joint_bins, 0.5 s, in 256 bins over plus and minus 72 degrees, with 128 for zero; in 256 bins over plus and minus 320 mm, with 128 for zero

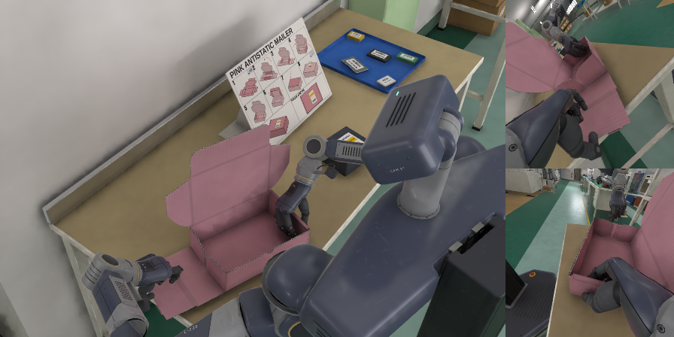R joints 49 57 -91 73 104 -77 -52, 407 -127 33, -44 10 -89, 20 98 1, 4, tips 15 36 124, 22 54 123, 4 57 123, -13 58 121, -28 63 109. L joints 62 70 -100 69 119 -66 -96, 484 265 41, 10 -9 -99, -2 100 -9, 29, tips 16 -17 107, 16 -78 108, 6 -44 74, -10 -40 66, -21 -39 60. Torso joints 595. Base. Camera -273 619 1241, 55 -47 -69, -64 -76 1

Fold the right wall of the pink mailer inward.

128 128 128 128 128 128 128 0 128 128 128 128 128 128 128 128 128 128 128 128 128 128 128 120 124 127 111 131 121 122 78 128 128 128 128 128 128 128 128 128 128 128 128 128 128 128 128 128 128 128
